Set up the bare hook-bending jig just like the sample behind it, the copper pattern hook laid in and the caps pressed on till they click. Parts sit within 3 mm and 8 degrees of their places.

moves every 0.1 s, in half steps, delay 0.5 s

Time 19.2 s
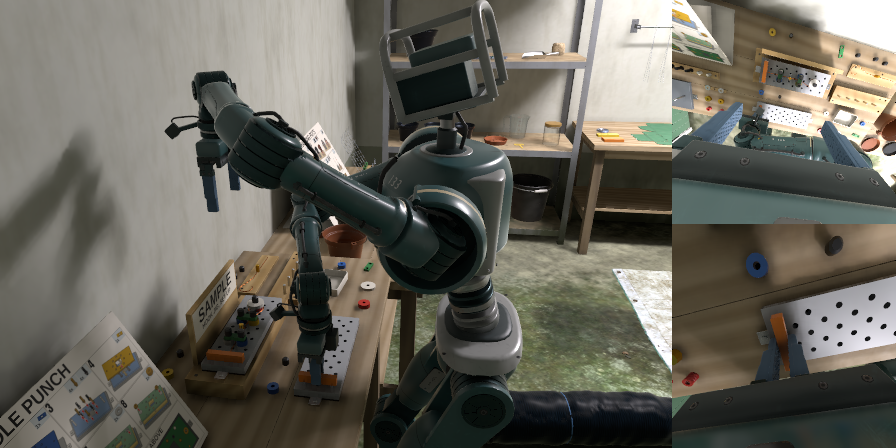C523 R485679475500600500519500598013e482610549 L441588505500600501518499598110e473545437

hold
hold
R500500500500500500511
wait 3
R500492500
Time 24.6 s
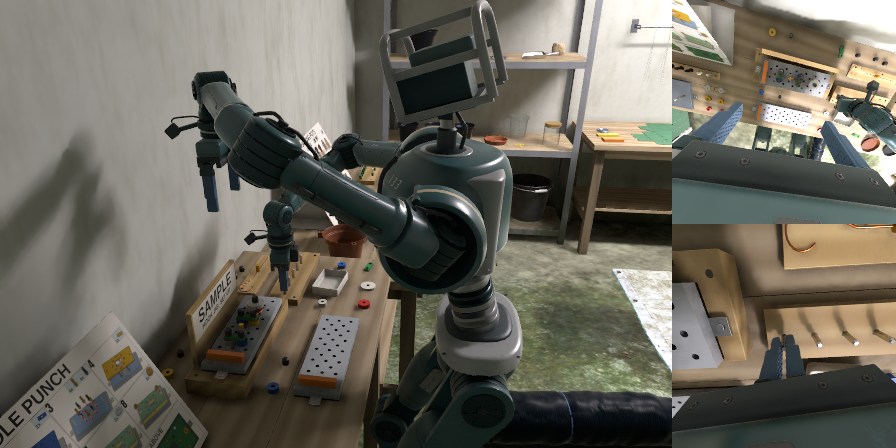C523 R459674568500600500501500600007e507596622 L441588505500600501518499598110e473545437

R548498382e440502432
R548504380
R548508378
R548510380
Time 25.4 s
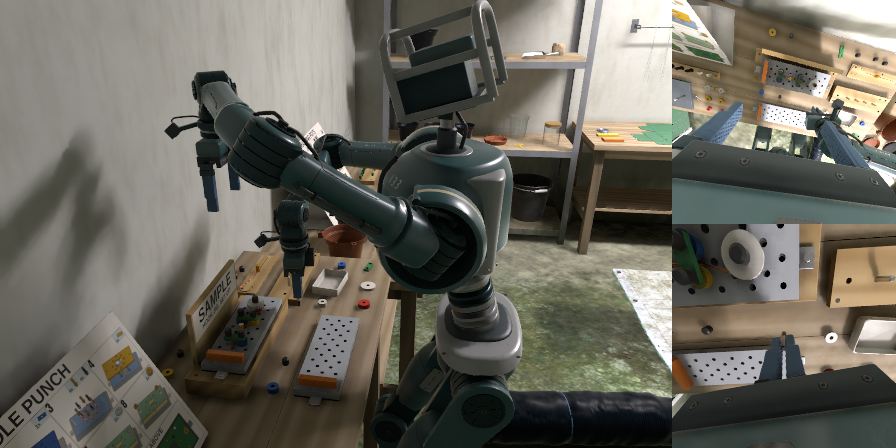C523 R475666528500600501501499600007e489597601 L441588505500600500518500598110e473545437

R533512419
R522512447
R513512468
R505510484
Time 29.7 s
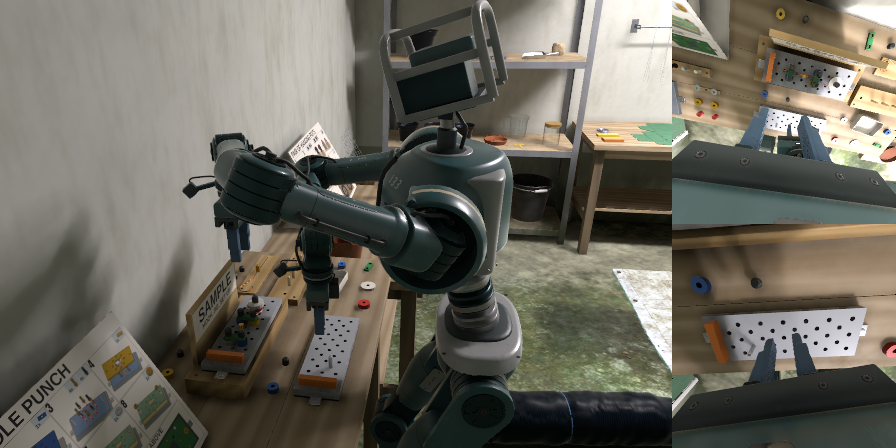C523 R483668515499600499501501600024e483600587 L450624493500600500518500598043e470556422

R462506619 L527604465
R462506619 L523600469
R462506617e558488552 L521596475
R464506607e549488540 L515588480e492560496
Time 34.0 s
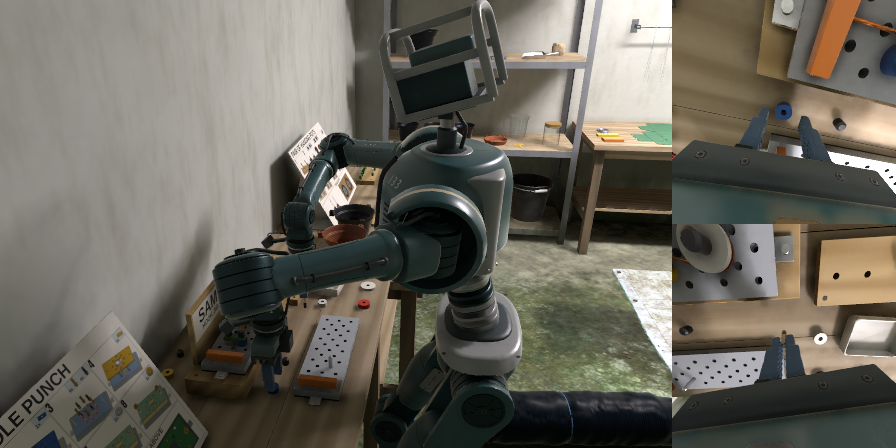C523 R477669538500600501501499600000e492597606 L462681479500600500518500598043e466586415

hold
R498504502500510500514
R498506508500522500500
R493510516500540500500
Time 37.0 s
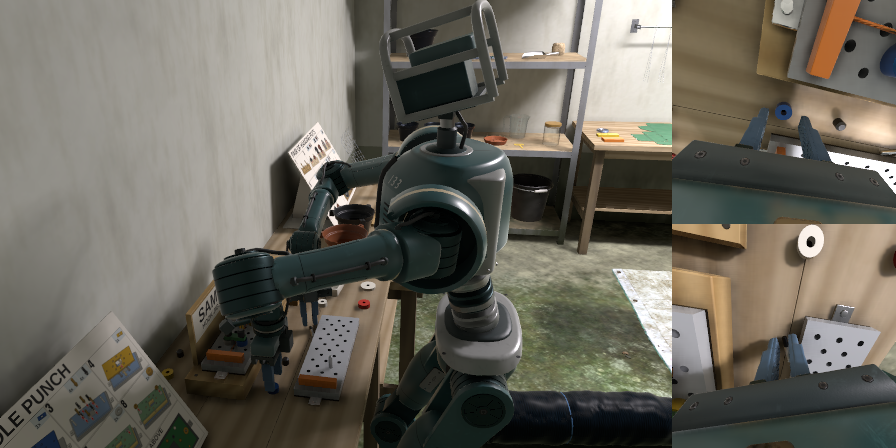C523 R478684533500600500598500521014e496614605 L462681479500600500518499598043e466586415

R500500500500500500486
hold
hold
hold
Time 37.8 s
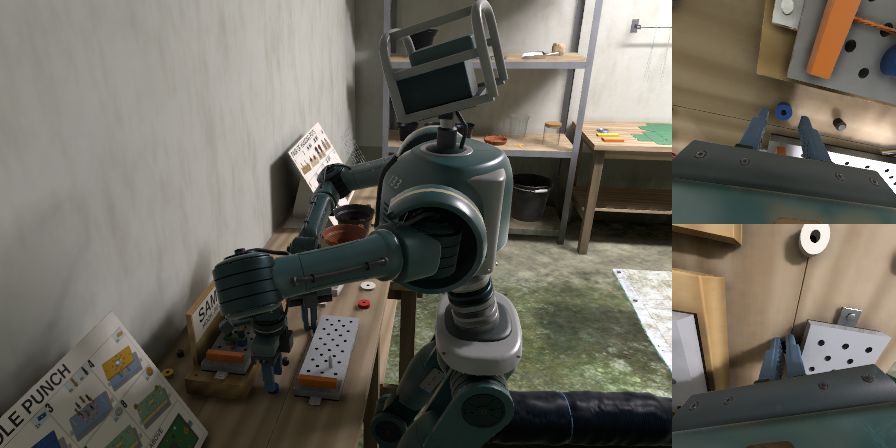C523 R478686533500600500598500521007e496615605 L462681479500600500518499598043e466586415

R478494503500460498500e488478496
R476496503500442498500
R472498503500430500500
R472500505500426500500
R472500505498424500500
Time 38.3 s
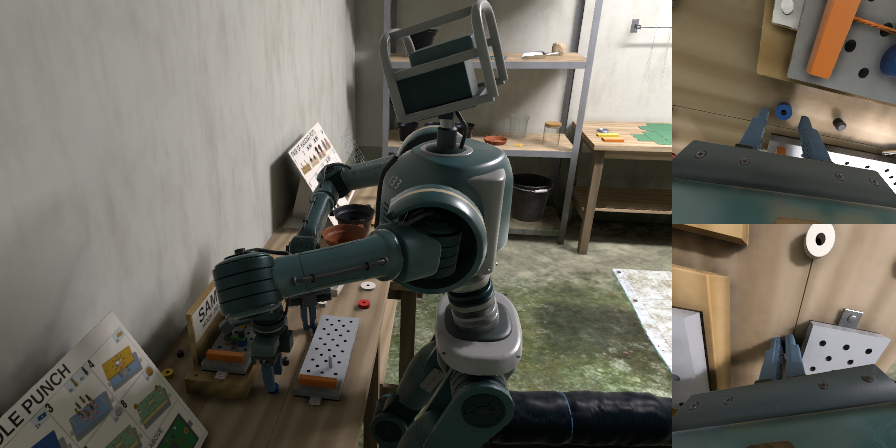C523 R476685533500600500594500533007e495614605 L462681479500600500518499598043e466586415

R476502503498426500500e490482494
R478504503500432500500e490482494
R484504501500446500500e492490492
R488506504500460500500e496496496
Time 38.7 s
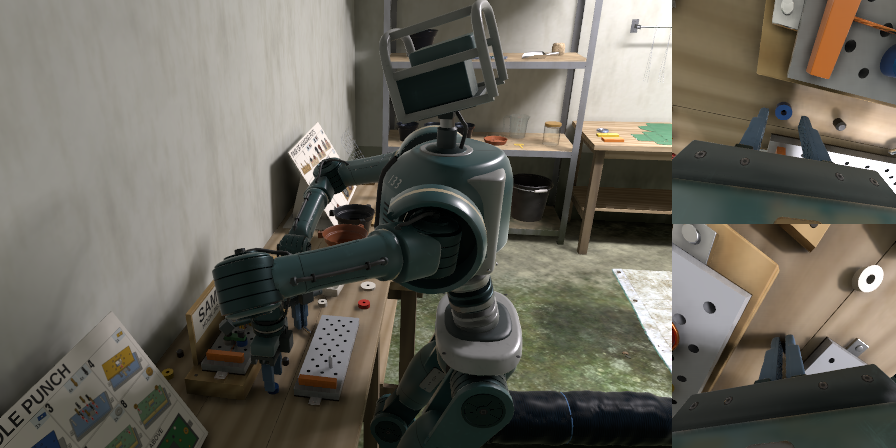C523 R470685534500600501571499570007e493609603 L462681479500600500518499598043e466586415

R494506502500476500500
R498504500500490500500
hold
hold
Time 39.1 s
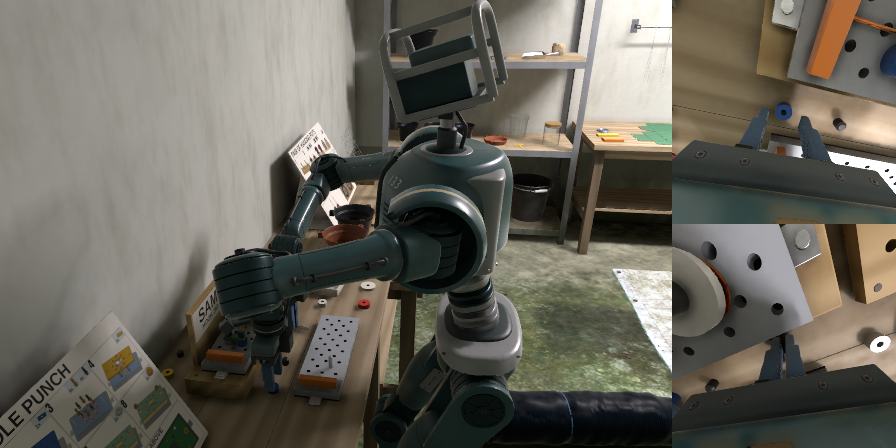C523 R466685535500600500530500595007e491607602 L462681479500600500518499598043e466586415

R500500500500498498517
hold
hold
hold
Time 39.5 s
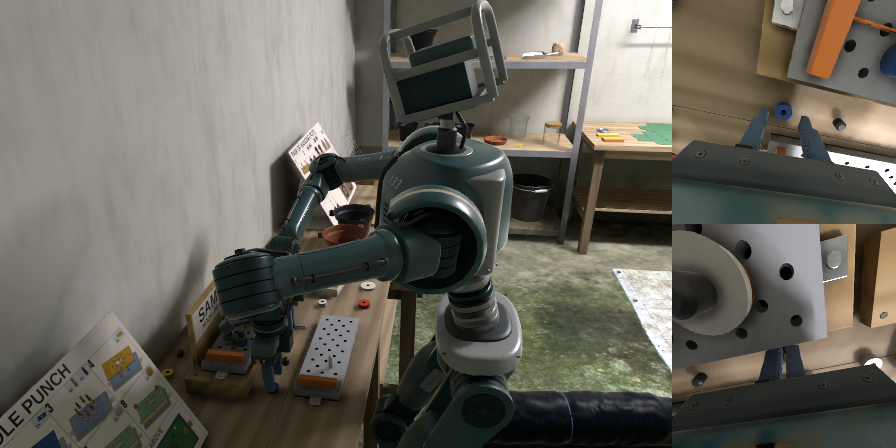C523 R465686535500600500519500598007e491606601 L462681479500600500518499598043e466586415

R500492500 L500492496
R500476500 L500478488
R500468498500500506500 L501464478e519486467
R502474498502500514500 L501456468e530492449
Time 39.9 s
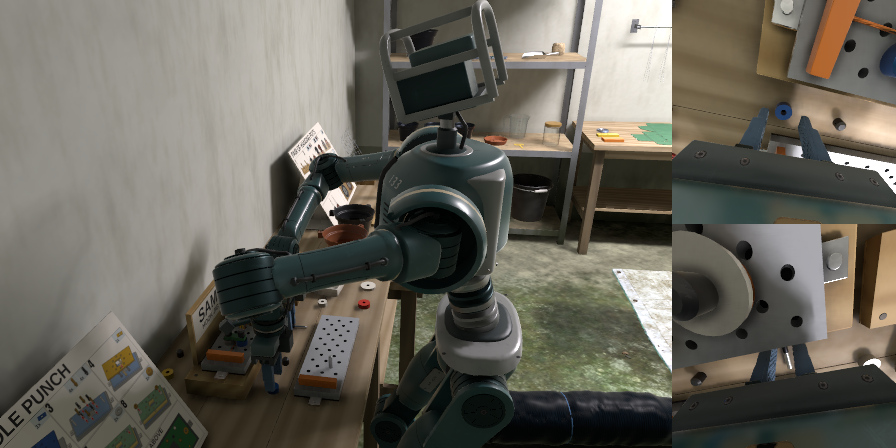C523 R465686535501600501518499598024e491606601 L462681479500600500518499598043e466586415

R508484500507500528500 L501456468e530492455
R516490501512500546500 L501460476e523486469
R520492497514500561500 L500472488e515488480
R522494495512500564500 L500488494
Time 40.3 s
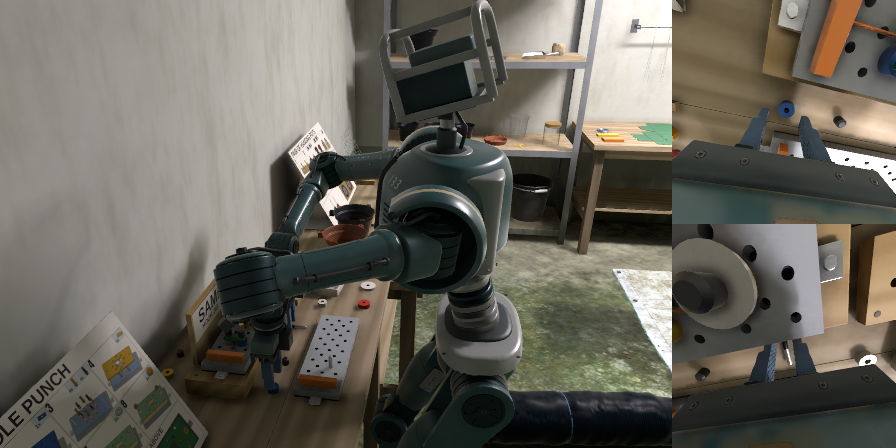C523 R465682535499600500518500598024e491604602 L462677476500600501518499598043e468584411

R520496493510500560500
R518498493510500552500
R514502494509500540500 L500500502
R508504496505500526500
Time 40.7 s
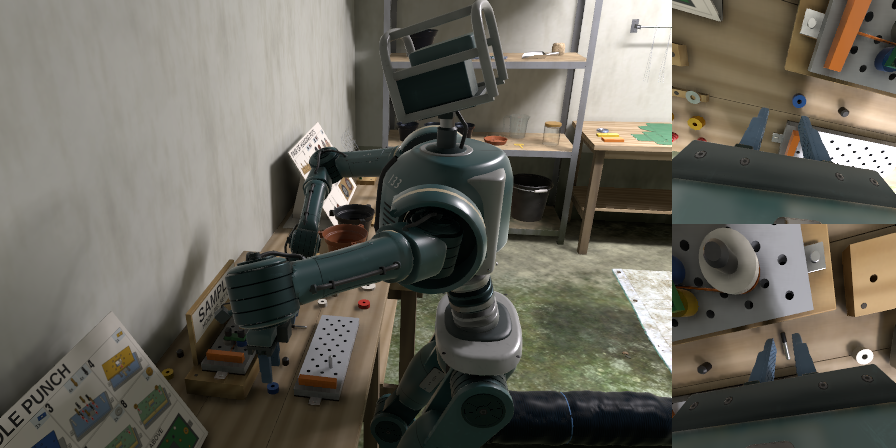C523 R468679535468595507518499598024e491603602 L462669471500600501518499598043e473582403

R504504498502500514500e497510484
hold
hold
hold
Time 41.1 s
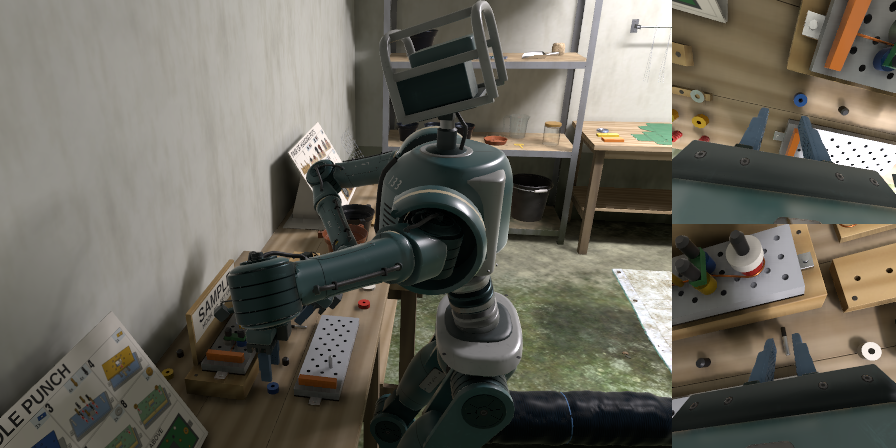C523 R472679534435575513519499598024e489612595 L462668471500600501518499598043e474582403

hold
hold
R500512502502498500500
R500524502
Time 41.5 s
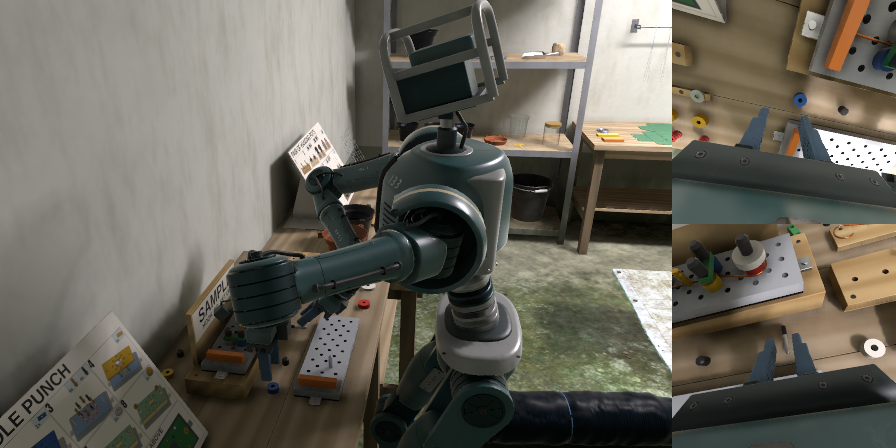C523 R473680533431571513519500598024e489613593 L462668471500600500518499598043e473582403

R500524502
R500516502500500502500
R500508500
hold
R500500500
hold
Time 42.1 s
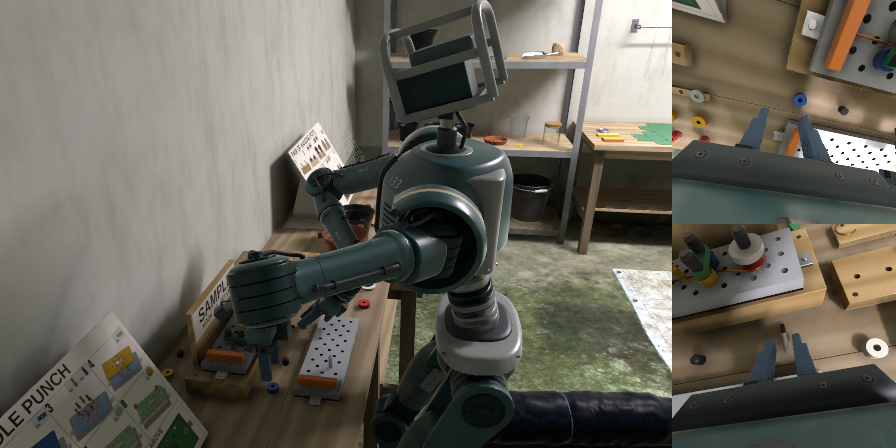C523 R473683534431571513518499598024e489615592 L462668471500600500518499598043e474582403

R500500500500500500476
R500500500
hold
hold
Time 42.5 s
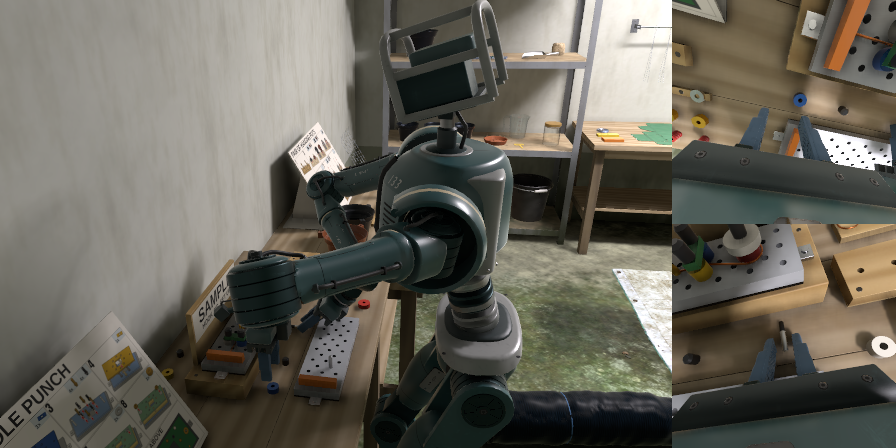C523 R473684534430570513518500598024e489616592 L462668471500600501518499598043e474582403

hold
hold
R500498500
R500482500
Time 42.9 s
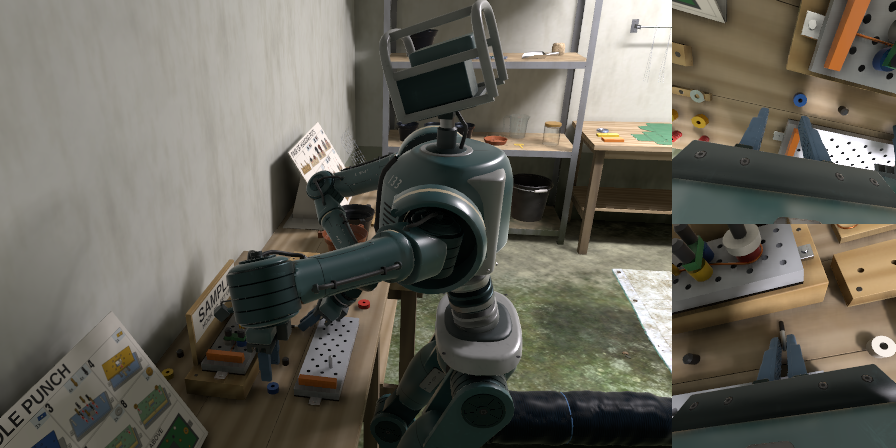C523 R473684534430570513518500598007e489616592 L462668471500600501518499598043e474582403

R500464500500500498500e494476506
R500458496498500490500e492466510
R502458488497498480500e494462514
R509464478493496462500e497460520
R515470468490494444500e499456522
R519476465488494436500e499462516
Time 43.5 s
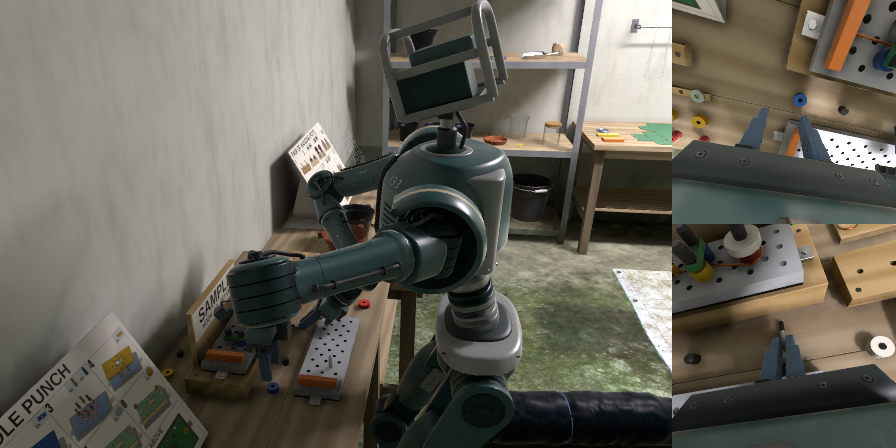C523 R473682534430570513518500598007e489614593 L462668471500600500518499598043e474582403

R521482463488494432500
R523488463488494430500
R523494463490494432500
R523498463492492430500
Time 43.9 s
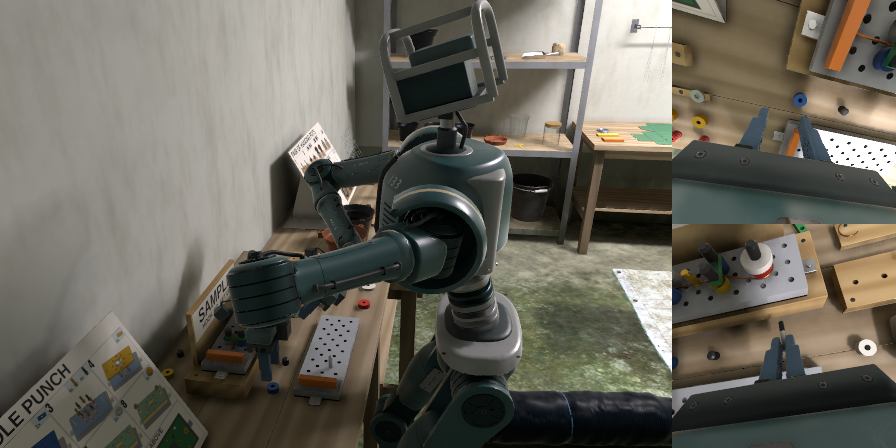C523 R474673530446584509516499599007e488605596 L462668471500600500518499598043e474582403

R523498463492492430500
R525498463492494430500
R523498467494494434500
R519500471496494442500
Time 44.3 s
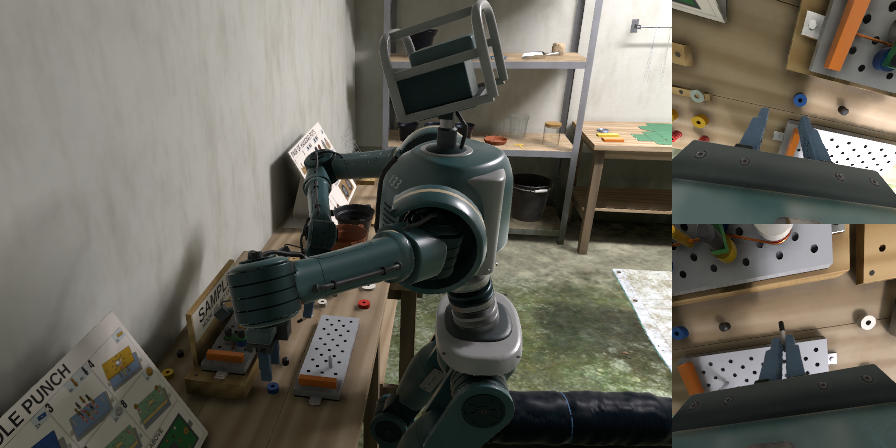C523 R479670523493600501510499599007e487603596 L462668471500600500518499598043e474582403

R515502476498494454500
R511504484499496470500
R506506492499498482500
R502508498500500492500
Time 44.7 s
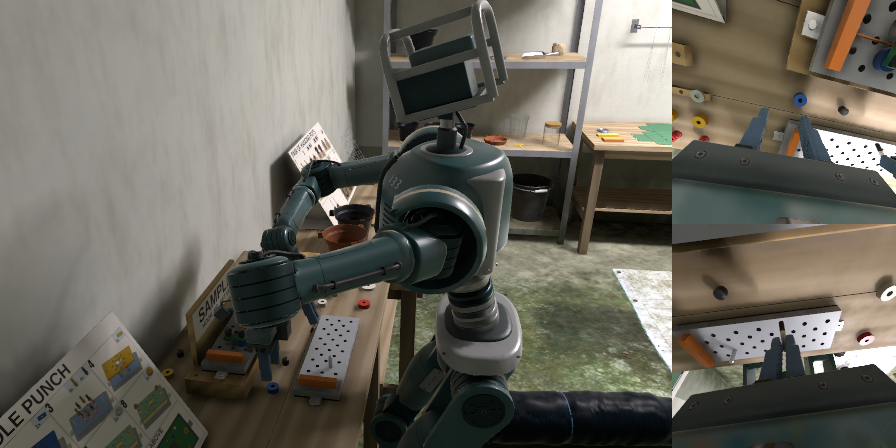C523 R484669515543590498505500600007e485611585 L462668471500600500518500598043e474582403

R500508500
hold
R500502500500500500500
hold
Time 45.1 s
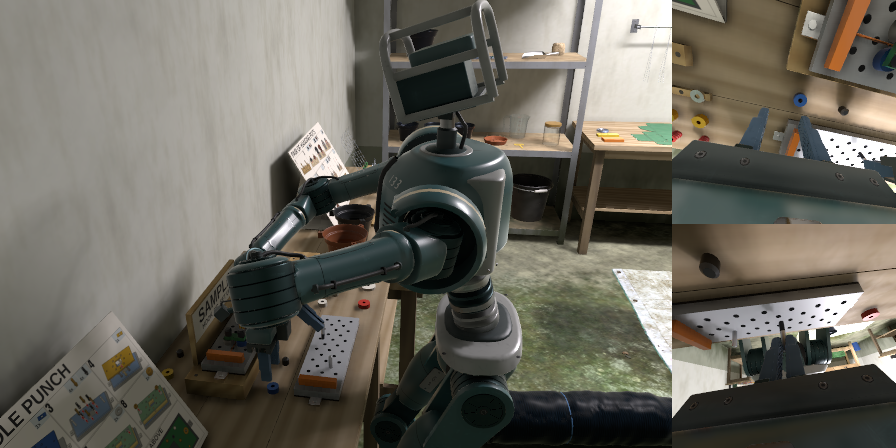C523 R487670511568573499501500600007e484616576 L462668471500600500518499598043e474582403

hold
hold
R500504498
R500508498
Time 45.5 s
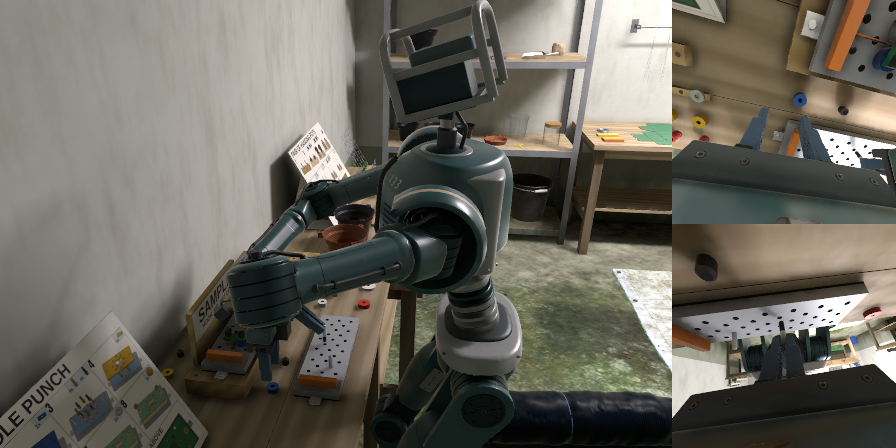C523 R487671511570571499501500600007e485617575 L462668471500600501518499598043e474582403

R502512500498500500500
R502516500
R500522500
R500526500
R500518500e500500496
hold
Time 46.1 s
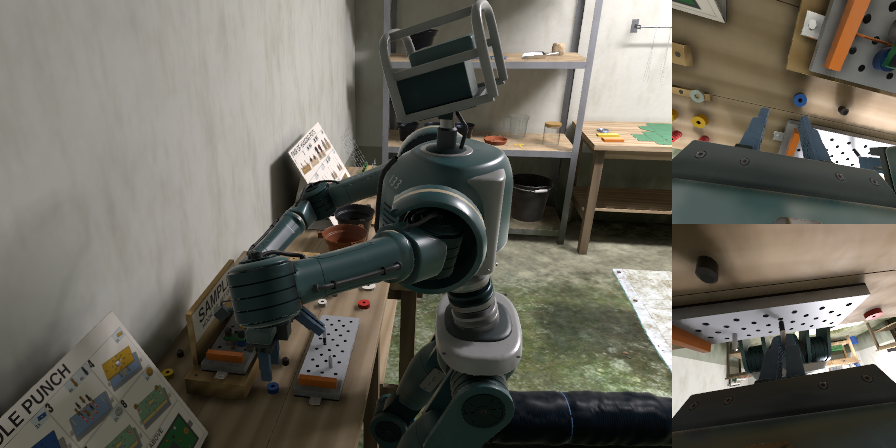C523 R487673510570571499501501600007e485618575 L462668471500600501518499598043e474582403

hold
hold
R500500500500500500500
hold
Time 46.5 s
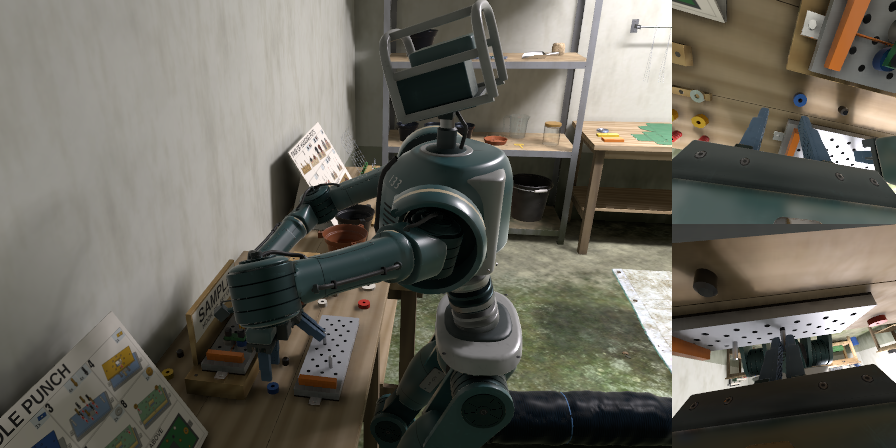C523 R487677510570571498501501600007e485620574 L462668471500600501518499598043e474582403

hold
hold
R500500500500500500517
hold
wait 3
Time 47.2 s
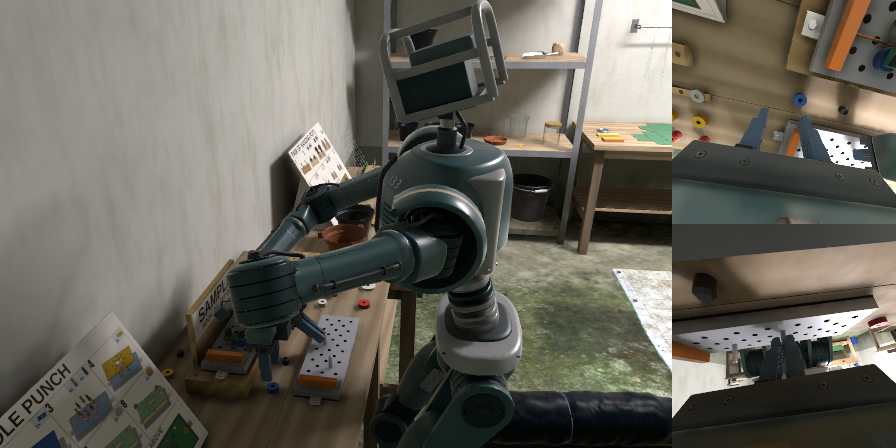C523 R487677510571571499501501600007e485619574 L462668471500600500518499598043e473582403

hold
R500492500
R498470500500500502500
R496454506500500504500 L500506506
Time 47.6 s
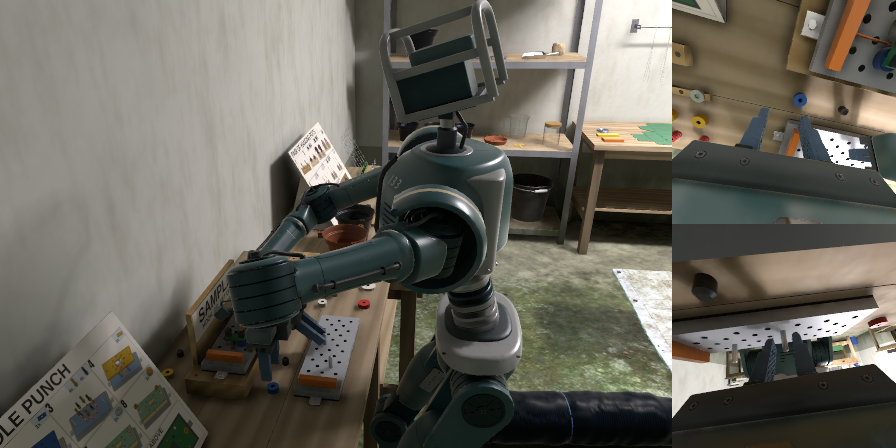C523 R487677510571571499501501600024e485619574 L462668471500600501518499598043e473582403

R493460522500500506500 L499524522
R488474546502500512500 L499540536498502502500
R477486579501500522500 L501546536
R470494607501500528500 L501544526500500500500
R468500619501500532500e536460607 L500536512
R466502621501500534500e545462602 L500524504
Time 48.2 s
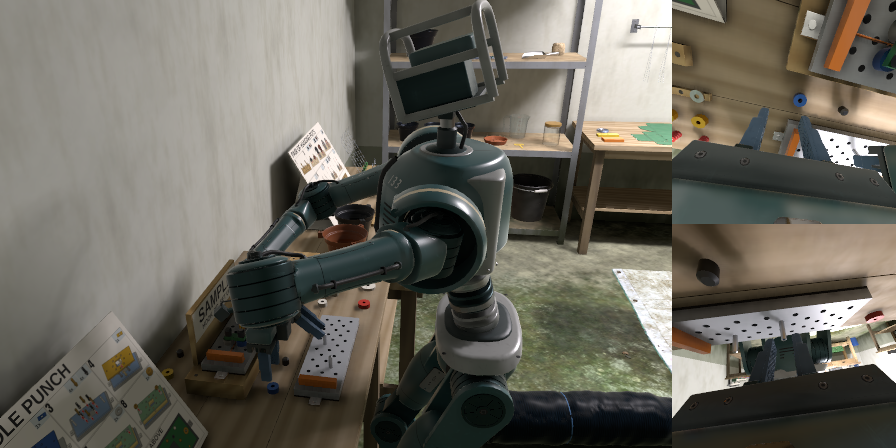C523 R486670511569572499501501600024e484615578 L462669472500600501518499598043e472583406

R466504621501500534500e555464598 L500512500
R466506623503500532500
R466506623503500532500
R466508623501500534500
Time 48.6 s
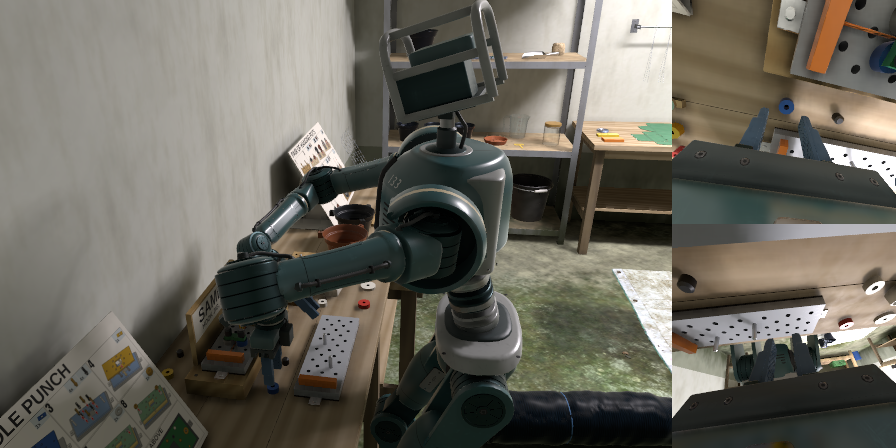C523 R481668529556583499501501600024e489608597 L462679479500600500519500598043e467588413

R466508621501500534500
R468506615503500532500
R473506597503500526500
R479506575501500520500 L500500500
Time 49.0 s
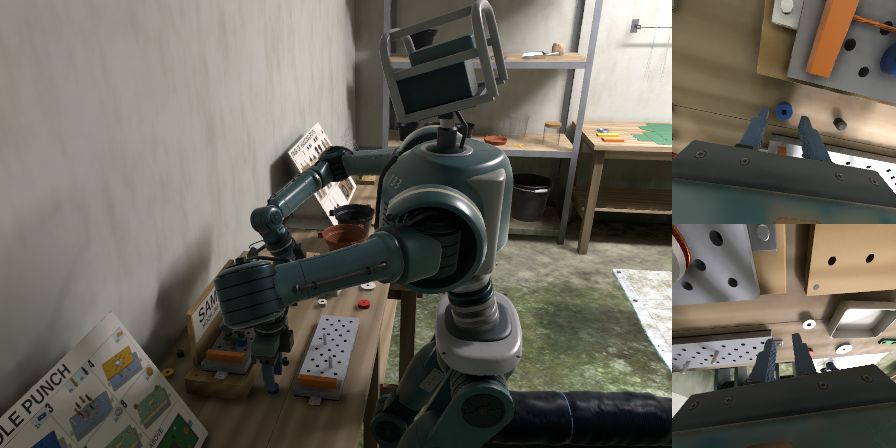C523 R473669555533594499501500600024e502602617 L462681479500600500519500598043e467589413

R486504550502500514500
R491502528502500508500
R496502512
hold
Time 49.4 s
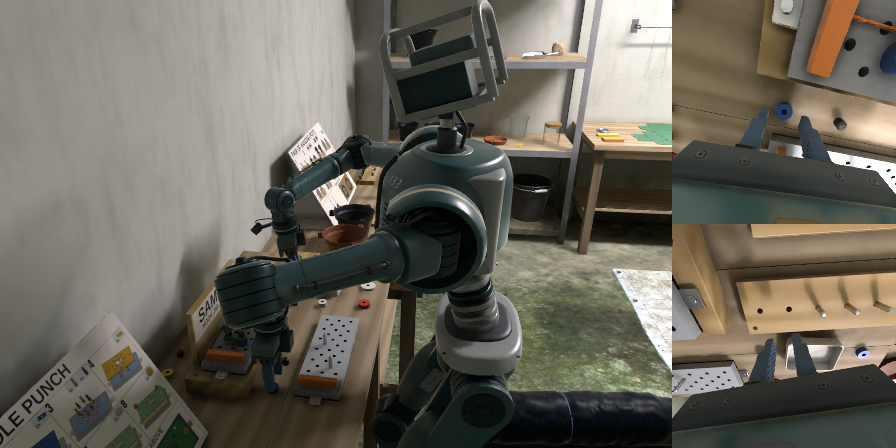C523 R466670580509600500501500600024e518600630 L462681479500600500519500598043e467589413

hold
hold
hold
R500518498e496502498
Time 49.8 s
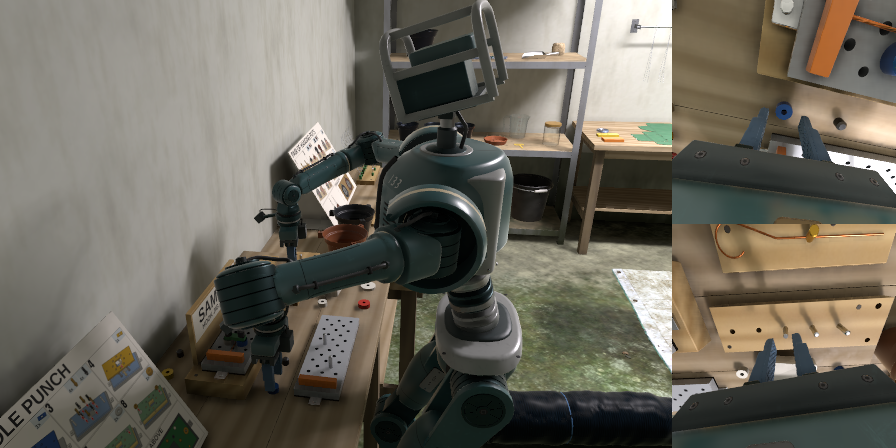C523 R463671590500600500501500600024e523599632 L462681479500600500519500598043e467589413

R500536498500500502500e496504498
R502536498
R502524500
R500512500
hold
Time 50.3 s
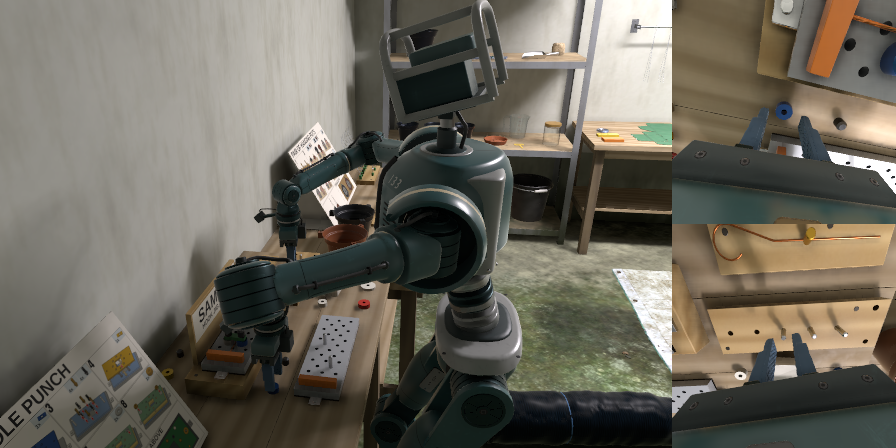C523 R463673590500600500501500600024e523599632 L462681479500600500519500598043e467589413

hold
hold
R500500500500500500476
hold
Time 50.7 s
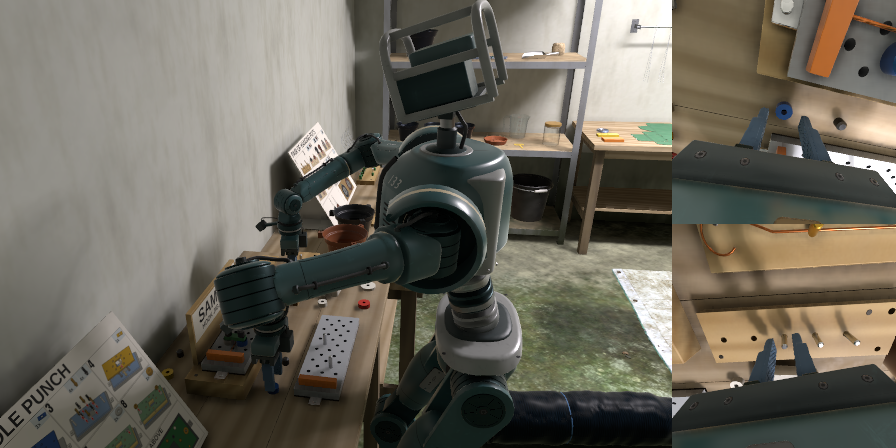C523 R463678590500600500501500600024e522601631 L462681479500600500519500598043e467589413

hold
hold
hold
hold
R500486500
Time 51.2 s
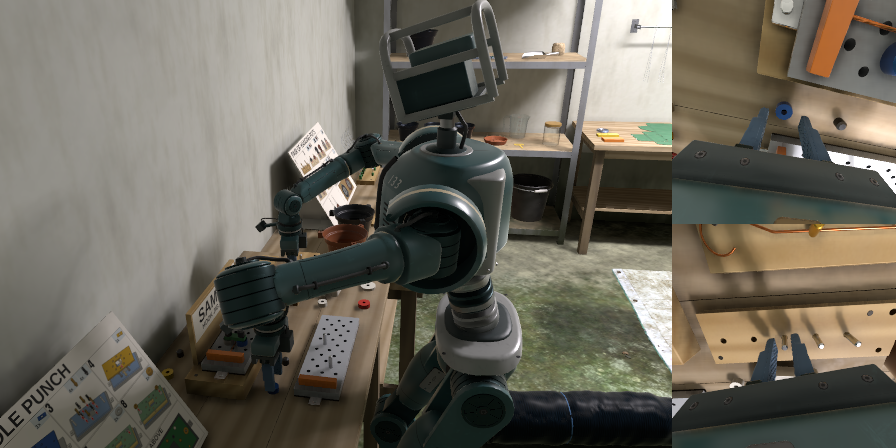C523 R463678590500600500501500600011e522601631 L462681479500600500519500598043e467589413

R500462500
R502452492
R511460476
R524476449
R537486415
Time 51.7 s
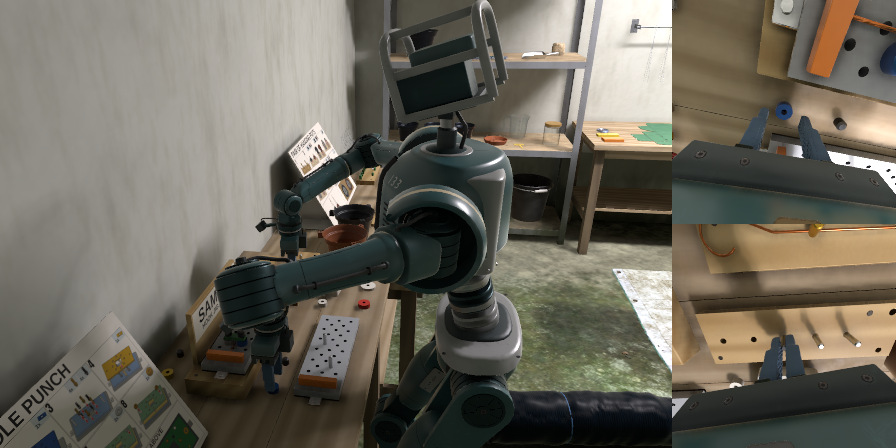C523 R463678590500600500501500600007e522601632 L462681479500600500519500598043e467589413

R548494392
R554498382e451508472
R556502380
R554504380
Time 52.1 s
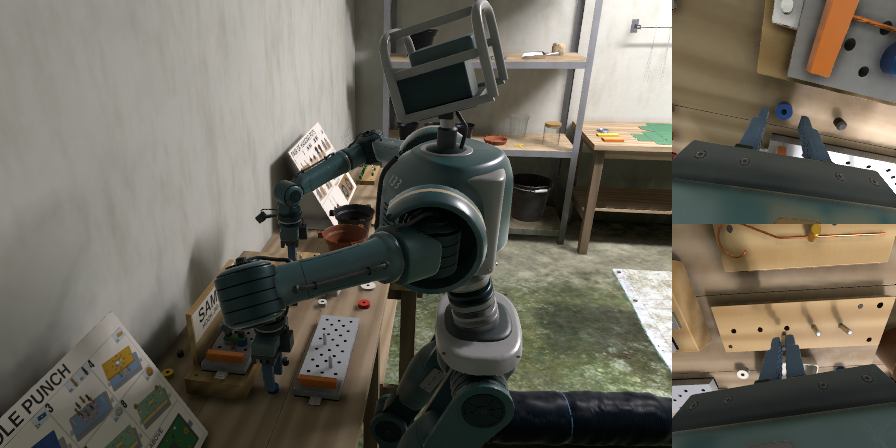C523 R466669584499600500501500600007e522598632 L462681479500600500519500598043e467589413

R556508380
R556508380
R550508390
R543508405
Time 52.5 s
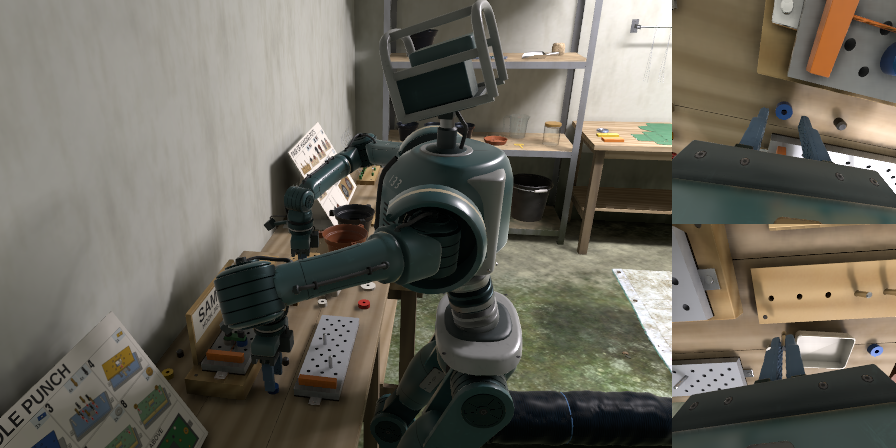C523 R476668563499600501501499600007e512601626 L462681479500600500519500598043e467589413

R532508433e462518439
R521508457
R509506476
R504508492500500500500
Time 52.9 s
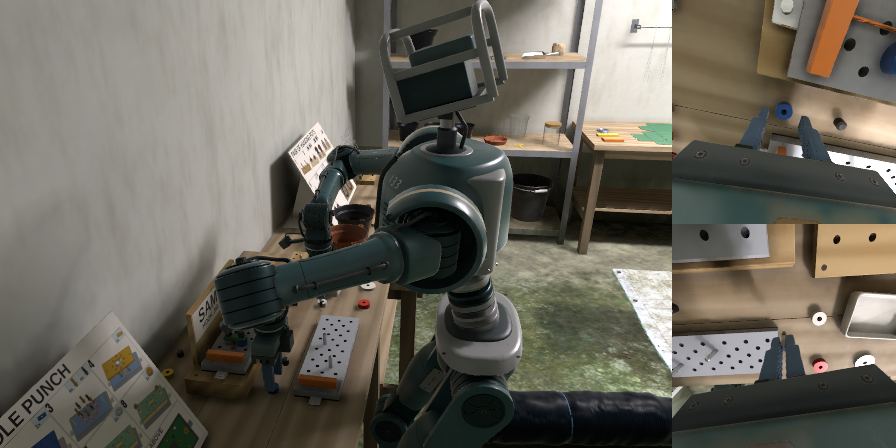C523 R488670538500600500501500600007e497608610 L462681479500600500519500598043e467589413

R500506500
hold
hold
hold
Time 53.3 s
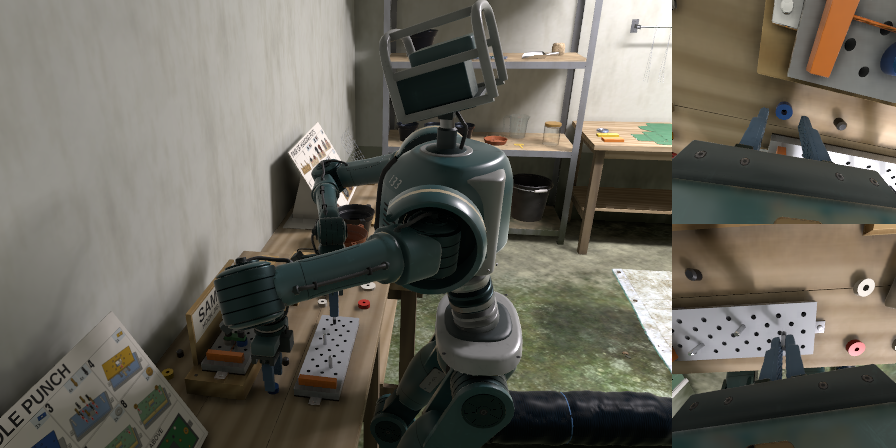C523 R494671525500600500501500600007e491611600 L462681479500600500519500598043e467589413

hold
hold
R500502500 L496516500
R500506500498500500500 L492530500
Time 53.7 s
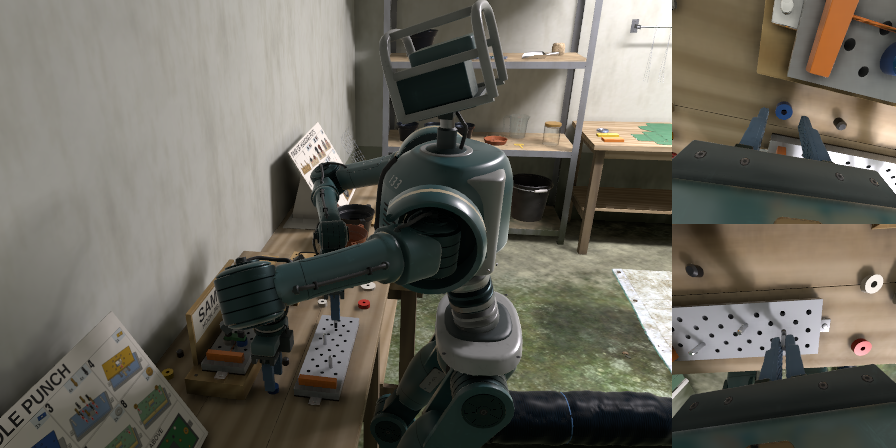C523 R494672524500600500501500600007e492612600 L462681479500600500519500598043e467589413

R500512500 L496528500
R500516500 L498518500
R502522500 L500510500
R500526500
R500518500 L500500500
R500508500
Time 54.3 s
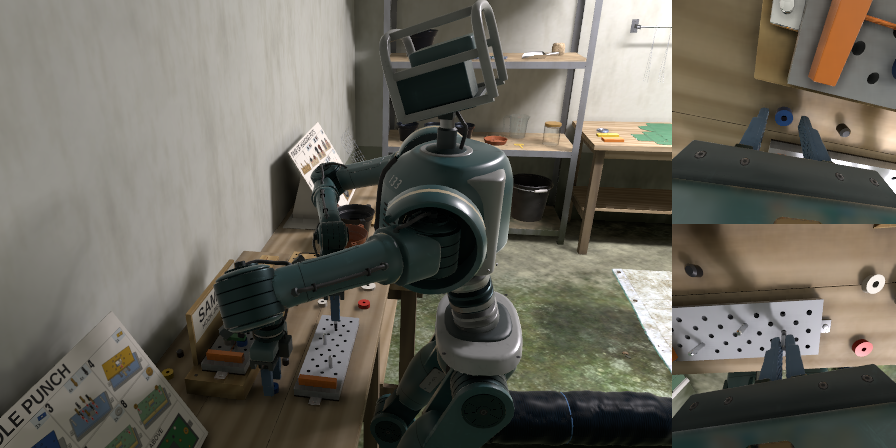C523 R494674524500600499501501600007e492613600 L461685479500600500519500598043e466591414

hold
R500502500
R500500500
hold
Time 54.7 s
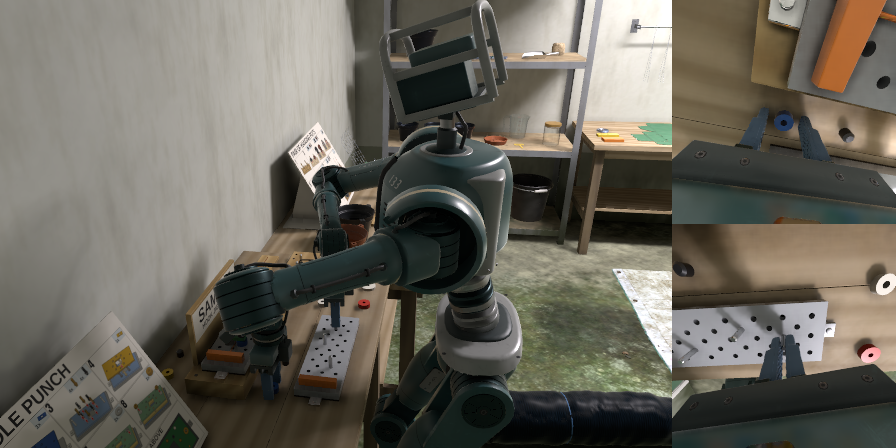C523 R494678524500600499501501600007e493615600 L461687479500600500519500598043e466592415

hold
hold
R500500500500500500536 L500500500500500500460
L500500500500500500460
L500500500500500500460
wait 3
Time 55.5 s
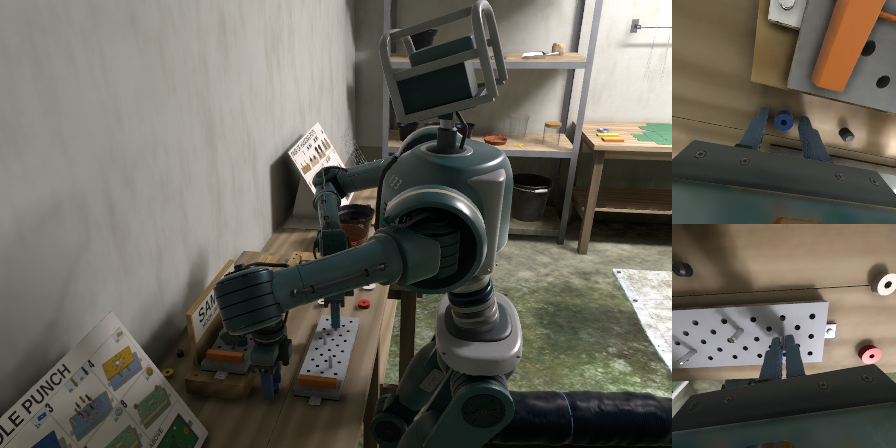C523 R494678524500600499501501600008e493615600 L461687479500600500519500598041e466592415

R500498500
R500480500 L500484500
R500458500 L500462500
R502456512 L510446504
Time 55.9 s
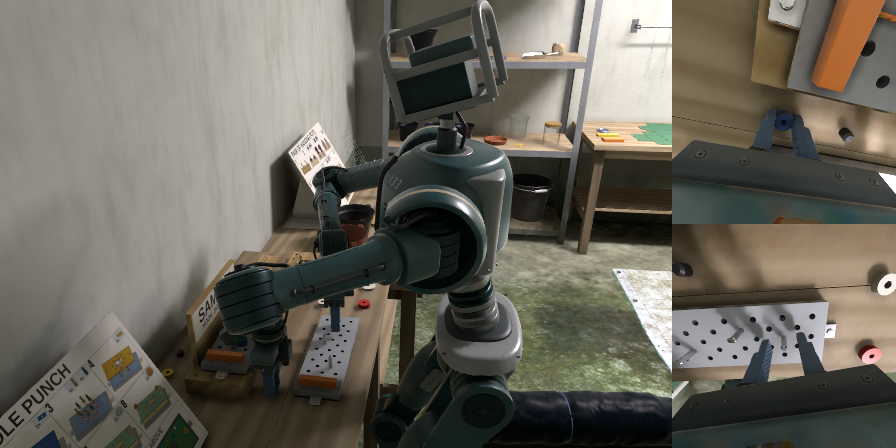C523 R494678524500600499501501600043e493615600 L461687479500600500519500598023e466592415

R501468528 L524444509
R502484560 L547454520
R505492592 L571468528
R506500610 L587480535
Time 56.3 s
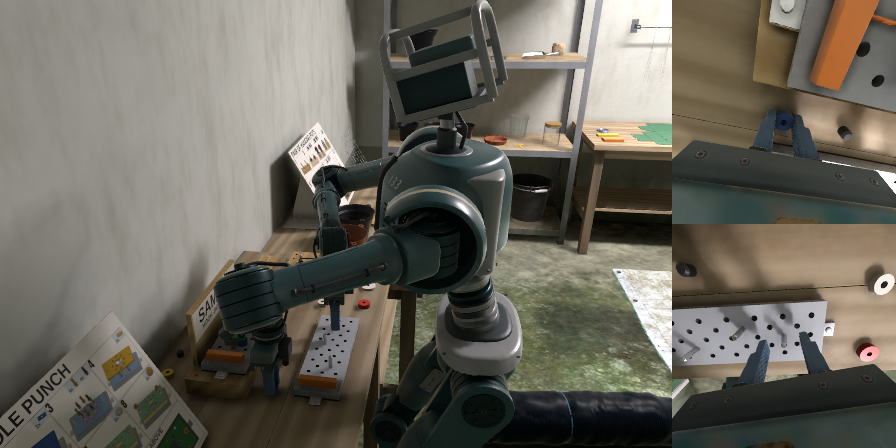C523 R494673524500600499501501600043e492613600 L461683479500600500519500598023e467590414

R506504616e597466595 L591488537e478502549
R506508618 L581494531e478504553
R508510616 L567498524
R508514616502500498500 L547502518
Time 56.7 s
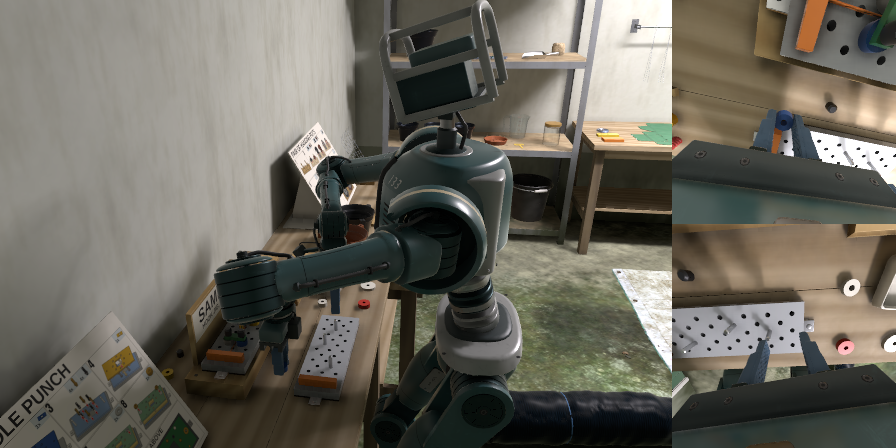C523 R495669537500600499501501600043e499608612 L471673482500600500519500598023e466586414

R508514618 L530504513
R506514618 L514504506
R508516616 L504504502
R508516616 L500504500
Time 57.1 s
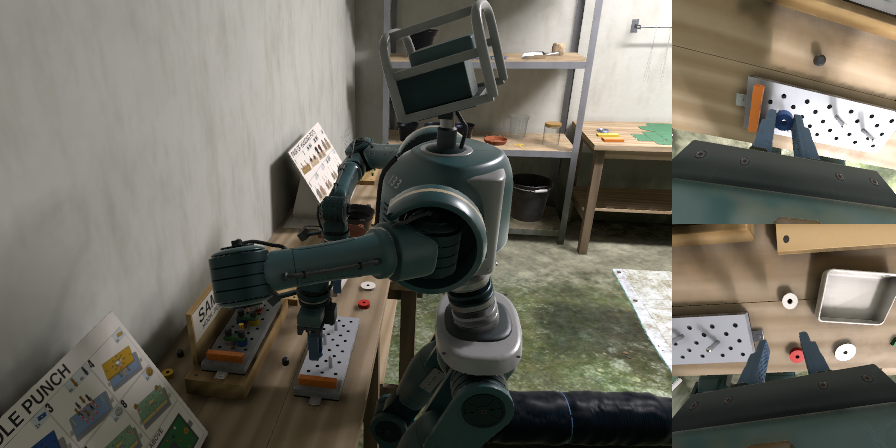C523 R496670562499600499501501600043e522601631 L488671489500600499519501598023e462587425

R506514616
R505514602
R505516584
R504516558
